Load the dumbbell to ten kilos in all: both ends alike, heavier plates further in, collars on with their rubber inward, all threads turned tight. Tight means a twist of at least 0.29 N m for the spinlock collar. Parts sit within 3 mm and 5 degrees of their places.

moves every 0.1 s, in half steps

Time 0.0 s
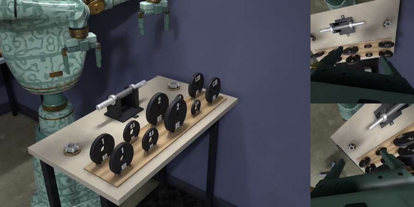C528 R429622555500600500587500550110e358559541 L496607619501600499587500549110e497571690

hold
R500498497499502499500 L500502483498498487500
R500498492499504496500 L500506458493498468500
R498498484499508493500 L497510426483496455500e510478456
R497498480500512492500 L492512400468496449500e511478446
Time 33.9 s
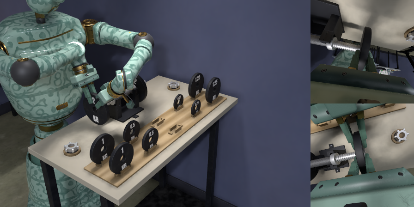C528 R431668576530593477439500420018e386610522 L436670571445572543438500421018e484619617

R513492524 L517492525
R519492532499500499500 L523492534501500499500
R522494538 L526492539500500497500
R524494541 L527492541
R526494539499500499500 L527492541
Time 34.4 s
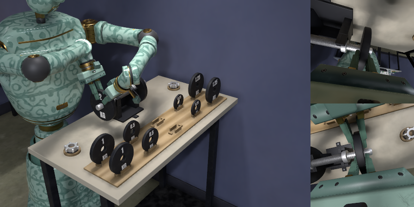C528 R437668585531592477440500420018e393610530 L443670580446573542439500421018e488618626

R524494538497500497500 L527492541500500500500
R519494532 L522492532500500500500
R514492525 L516492527500502500500
R509492517 L510492518
R506492511 L507492513
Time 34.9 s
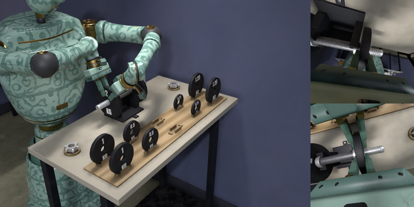C528 R442668592532592476439500420018e398610538 L448670587447574542438500421018e492616634

hold
hold
hold
R499500499499500499526 L497498503501500501526
hold
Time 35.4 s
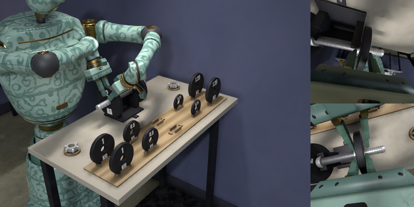C528 R443668593532592476439500420019e399610539 L449670587447574542439500421032e492616635

R497498500
R497500500499500501500 L500500500
hold
L500498500
R499496501 L501496499
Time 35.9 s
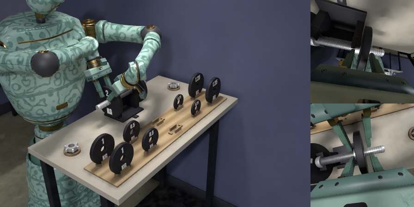C528 R442668593532591475439499420044e399610539 L449670588447573542438500421044e492616635

R493482504 L510486493
R487466510 L520472486
R479444516 L531454477
R475432517500498500500 L541444473499502499500
R469436503500492503500e487466490 L554452485492510500500
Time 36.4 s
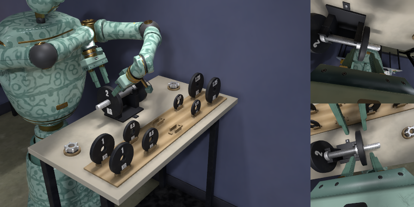C528 R438656596532591475440499420044e398603540 L456660582447574542437500422044e491610632

R464450482500484506500 L565466502479518502500
R460466461500476508500 L575482518466524503500
R457478447499470510500 L582494530456528505500
R454488433497464511500 L587504540448532505500
R453496423499458513500 L591510547441536501500
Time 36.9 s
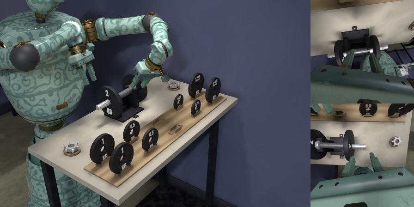C528 R427649582530594483464494407044e387598526 L478657589452584524421471445044e494605645

R448506413500454514500 L595516554439538496500
R447512406499452516500 L597516561441538492500
R445516399496450516500 L598514568446540486500
R445520396496450516500 L602512575452540481500
R447522392497448517500 L604510583462542476500
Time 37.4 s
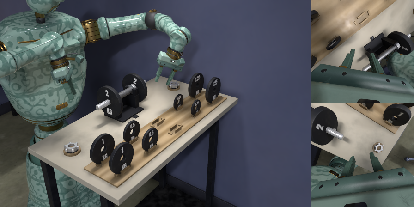C528 R413653556522597493510491401044e358602505 L505661606465593494407464495044e495608674

R448524390497448517500 L604506585471544472500
R448526390499448516500 L604500588481548468500
R447528394499448516500 L600496590491548466500
R450528397497450514500 L594492590498548467500
R454526401494454514500 L588490584504546470500
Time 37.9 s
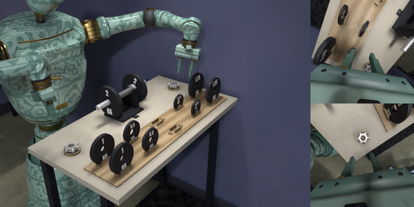C528 R400660531512599500551494414044e328606499 L530661627486599492407490535044e491609688

R458524408496458513500 L577490573508542474500
R463522418496460513500 L563490562511536480500
R468520430497466511500 L543492542510526487500
R475514442497474509500 L526494525506516491500
R483510461497482506500 L511496511504508496500
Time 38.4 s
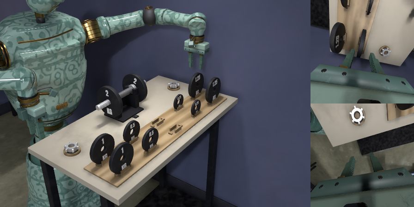C528 R391666510502600501576499435044e318606500 L544659641500600499420500560044e490608690

R490506476499488504500
R494502489
hold
hold
hold
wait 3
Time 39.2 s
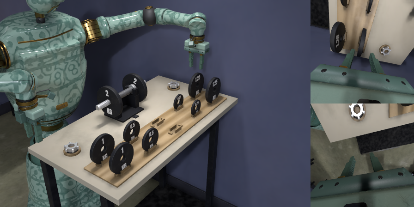C528 R390667507500600500580500440044e318606500 L545659642500600501421500561044e490608690

L503512497499500499497
L504530493
L503562494e503512497
L501582499
L500570500
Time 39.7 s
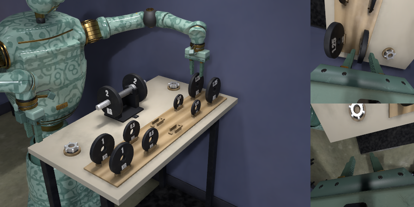C528 R390667507500600500580500440044e318607500 L546671640501600500421500561041e491611689

L499544501
L499518501
hold
hold
L500498500499500501460
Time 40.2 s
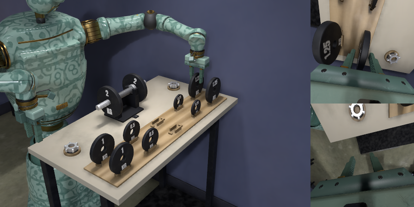C528 R390666507500600500580500440044e318606500 L546677640501600500421501561041e491613688

hold
hold
hold
hold
L499490501
L499478501
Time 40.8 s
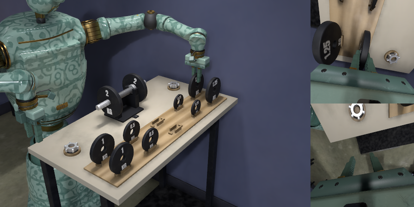C528 R390667507500600500580500440044e318607500 L546677640500600500421500561015e491612688

L499460499
L494446497500496497500
L476442499500476497500
L453454502500452500500
L429470503500440503500
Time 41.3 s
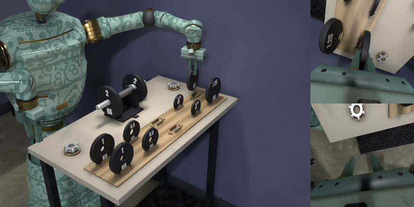C528 R390666507500600500580500440044e318606500 L540667641501600501409500541015e489611692

L411482505500438503500
L398488504501440501500
L390492504501438501500
L387496507500438503500
L384498507500438503500
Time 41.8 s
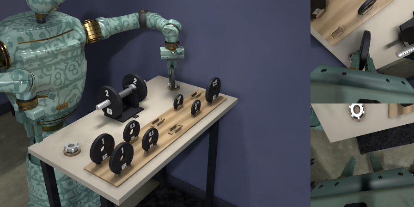C528 R390666507500600500580500440044e318606500 L516667643500600501400500491015e481616706

L388502505501438501500
L394502505503438503500
L408502505503438503500
L422502505503440503500
L446500503501442501500
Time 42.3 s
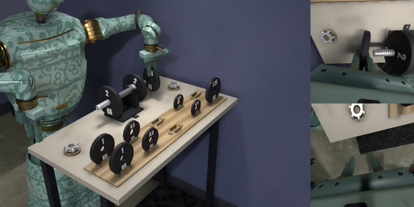C528 R390666507500600500580500440044e318606500 L489670644498600502424500435015e475620714

L466498503501448501500
L483494500501468501500
hold
L497492500
hold
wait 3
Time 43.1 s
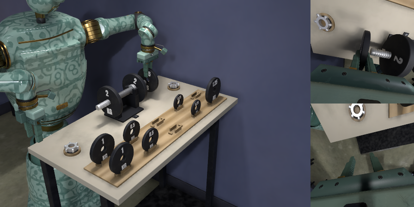C528 R390666507500600500580500440044e318606500 L486670645497600502438500421015e474620715

L493492487
L486494477501500499500
L481494473
L480492475501500501500
L479490473504500504500
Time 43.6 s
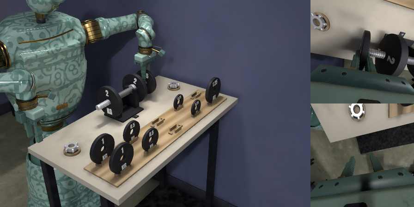C528 R390667507500600500580500440044e318606500 L483671639497600503439500421015e478618711

L477490469506500506500
L477490466506500508500e532478459
L476492468506500508500e531474457
L481492476506500506500e522480463
L487490485504500504500e515486473
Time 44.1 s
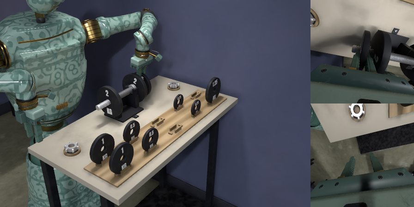C528 R390667507500600500580500440044e318606500 L478671632491599508439501421015e486613700

L494490492e507492487
R499498501 Le501496496
hold
hold
L499498501500500500510
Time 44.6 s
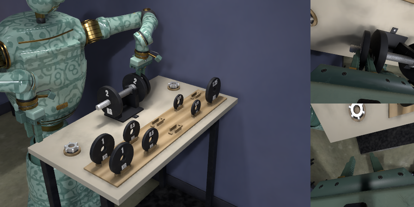C528 R390667507500600500580500440044e318606500 L477670631490599509439501421015e486612698

L499498501500500500507
hold
hold
L500498500
L501484499
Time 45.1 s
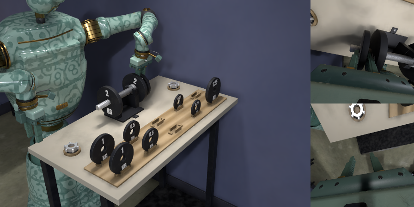C528 R390667507500600500580500440044e318607500 L477670630490599509439501421022e486612698

L503466497
L506446497
L510434496500502500500
L527438496500512500500
L548450494500524500500
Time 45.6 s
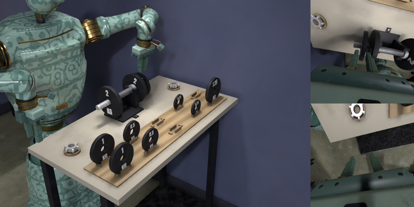C528 R390667507500600500580500440044e318607500 L480657629490599509436501423022e487609697

L569466495500536500500
L583478495500546500500e505472477
L598490495500552500500
L606496495501558499500
L615506495500560497500
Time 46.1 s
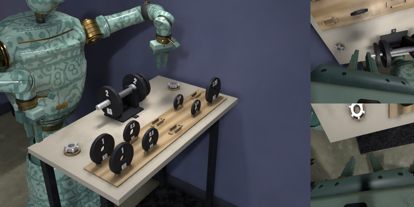C528 R390667507500600500580500440044e318606500 L506651627494599513408500461022e489602691

L620510495499562499500
L623516497499562499500
L623518497500562497500
L620520495500562497500
L615522495500562497500
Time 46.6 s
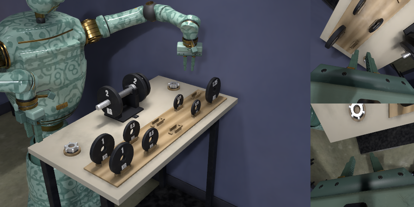C528 R390667507500600500580500440044e318606500 L538655625501599514401499516022e492599677

L609522498499558496500
L600520498499554496500
L585518496500548497500
L569518498500542497500
L549512498500530497500
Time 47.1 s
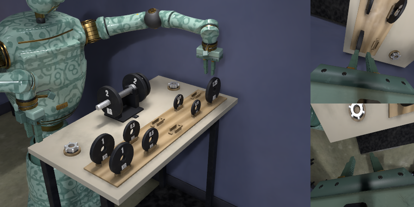C528 R390667507500600500580500440044e318606500 L560660624507599512418499557022e495603659

L530508501500518497500
L514504500
hold
hold
hold
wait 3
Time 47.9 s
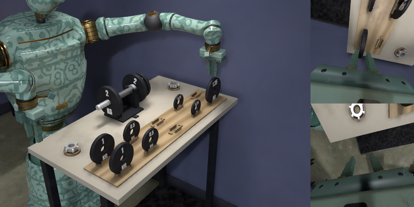C528 R390667507500600500580500440044e318606500 L562661624508599511421500561022e495605655

L500512503500500500519
L503528503500502500500
L504552504
L504566507
L504560510
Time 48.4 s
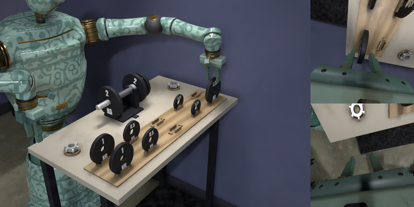C528 R390667507500600500580500440044e318606500 L563671624508599511421499562041e496610654

L503538506
L501516501
L499504501
hold
hold
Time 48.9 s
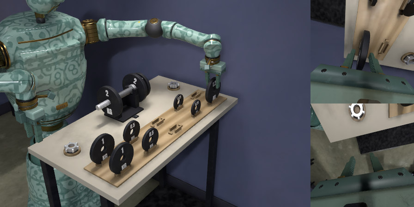C528 R390667507500600500580500440044e318606500 L564677625508599511421500562041e496613654

L500498500500500500460
hold
hold
hold
L499498501
L499490501
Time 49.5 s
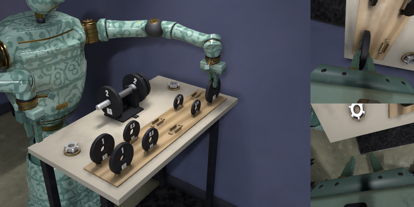C528 R390667507500600500580500440044e318606500 L564677625508599511421500562015e496613654

L499478501
L499460501
L494446497500498497500
L476436485499494499500
L457440472499488499500
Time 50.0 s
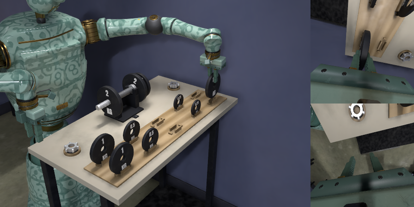C528 R390666507500600500580500440044e318606500 L562669624508599511420500560015e496608656

L439448460497482500500
L423454450497478500500
L409458439497474500500
L402460432496470499500
L393464423494466500500
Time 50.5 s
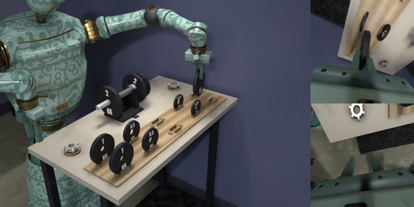C528 R390667507500600500580500440044e318606500 L545660613507599511410501544015e494600663

L390466420496462501500
L388472418496460501500
L388474418496458499500
L388476420496458499500
L388478420494456500500
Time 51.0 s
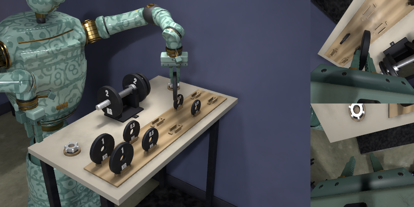C528 R390667507500600500580500440044e318606500 L514654590504600509400504505015e494597656

L386482419496456501500e492492442
L383484422496456501500e490492436
L382486426496456499500e487496436
L379490429496456499500e485504429
L378494433496456501500e482510427
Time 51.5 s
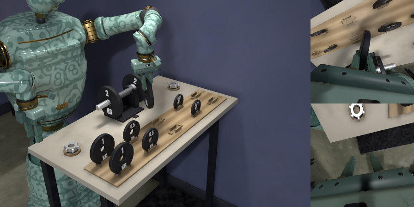C528 R390667507500600500580500440044e318606500 L487653572502600506405504469015e491597640

L375498439496458501500e478510425
L377502449496460499500e477512432
L375510459497464500500e475520434
L380516474496466501500e474522438
L387524490497470500500e477524449
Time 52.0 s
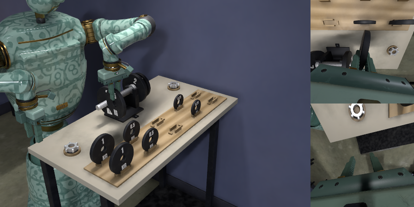C528 R390667507500600500580500440044e318606500 L455656559501600502423502437015e485602623

L398532512499474501500e483530461
L411536528499478501500e491530477
L428538542499484501500e498532490
L444532546499488501500e500530494
L462522539e501524499
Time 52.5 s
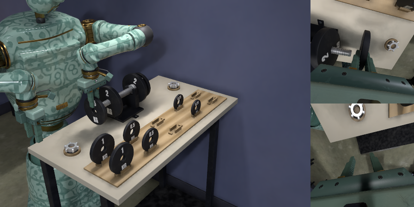C528 R390667507500600500580500440044e318607500 L431668566501600500438500422015e483611617

L478512526500496500500e501514501
L489502514e500504500
Le500498500
hold
hold
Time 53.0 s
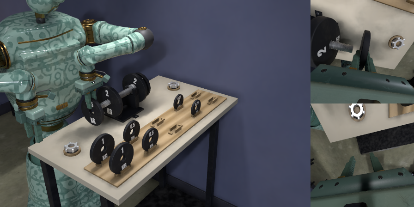C528 R390667507500600500580500440044e318606500 L429671569501600500439500421015e483613617

hold
hold
hold
L506488517
L513488530501502501500
L517488534
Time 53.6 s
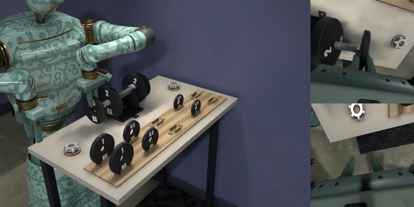C528 R390667507500600500580500440044e318606500 L431670573500600500439500421015e485613620

L519490530
L520490528
L520492531
L523492534
L523492534
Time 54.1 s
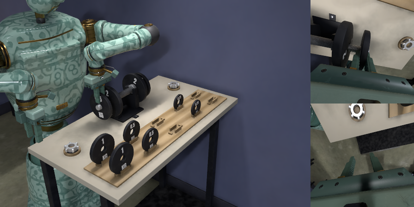C528 R390667507500600500580500440044e318606500 L436670580500600500438500421015e490613629

L516490527
L509490517
L503492508
hold
hold
hold
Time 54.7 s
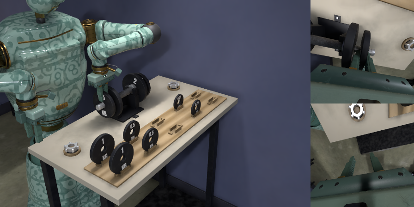C528 R390667507500600500580500440044e318606500 L439670584500600500438500421015e492613634

L499498501500500500510
L499498501500500500507
hold
hold
hold
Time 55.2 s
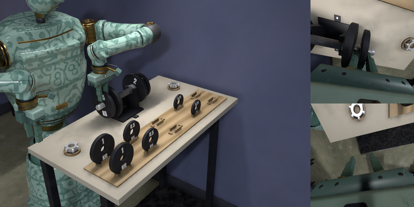C528 R390667507500600500580500440044e318606500 L439670584500600500438500421022e492613634

hold
L499490501
L500476500
L500456500
L499436501
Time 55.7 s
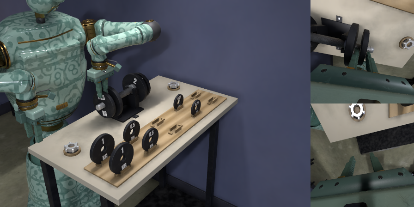C528 R390667507500600500580500440044e318606500 L439665584500600500438500421022e491610634

L504432496500510500500
L515446481500528500500
L525468469500542500500
L534484457499554499500
L542496449499560499500
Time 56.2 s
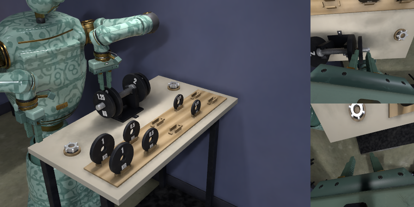C528 R390667507500600500580500440044e318606500 L445653576500600500416500446022e490601634

L549506442500562500500
L553516437499562501500
L553522434497560500500
L555528433497560497500
L555530433499562499500
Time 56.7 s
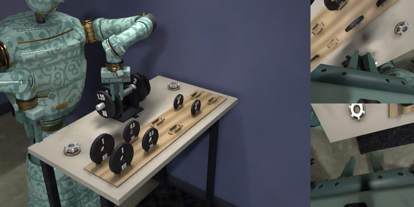C528 R390667507500600500580500440044e318606500 L459659559500600501400500499022e487600627

L553532437499562499500
L549534442497562500500
L543532447497560500500
L539528454499556499500
L528520466499548499500
